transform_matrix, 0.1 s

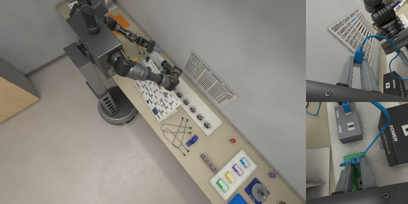R 498 -237 846, 1 59 -81, 100 -1 0, 15. L 539 -110 1030, 36 -93 0, -49 -19 -85, 15. Base. Camera -168 -750 2284, 25 21 -94, 77 -63 6
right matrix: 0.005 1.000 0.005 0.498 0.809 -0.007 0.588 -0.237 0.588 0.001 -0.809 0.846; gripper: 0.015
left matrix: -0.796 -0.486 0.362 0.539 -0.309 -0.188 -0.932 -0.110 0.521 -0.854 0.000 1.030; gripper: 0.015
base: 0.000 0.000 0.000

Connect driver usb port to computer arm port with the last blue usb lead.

right matrix: 0.005 1.000 0.004 0.498 0.810 -0.007 0.587 -0.236 0.587 0.000 -0.810 0.842; gripper: 0.000
left matrix: -0.796 -0.486 0.362 0.539 -0.308 -0.189 -0.932 -0.110 0.522 -0.853 0.000 1.030; gripper: 0.000
